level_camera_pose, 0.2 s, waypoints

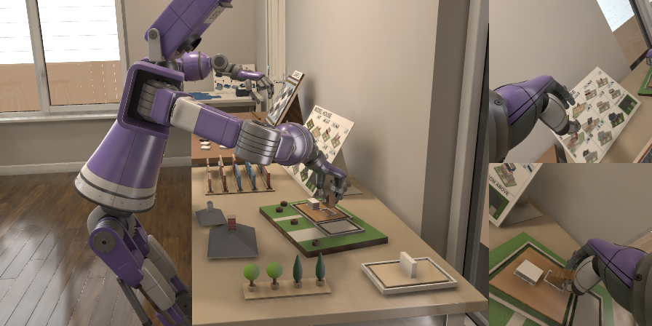R 252 520 1428, 3 100 0, 94 -3 35, 17, tips 15 29 124, 24 61 125, 6 61 125, -10 42 56. L 69 275 1931, 41 91 -10, -88 42 22, 36, tips 15 -21 124, 24 -72 126, 6 -72 125, -10 -40 66. Base. Camera 592, -1 27 96, 100 2 0
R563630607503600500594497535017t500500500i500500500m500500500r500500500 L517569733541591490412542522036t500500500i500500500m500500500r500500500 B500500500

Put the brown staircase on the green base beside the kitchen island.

R563635607502600500594498535002t501519494i498491497m500490496r500499500 L517569733540591491411541521035t500501500
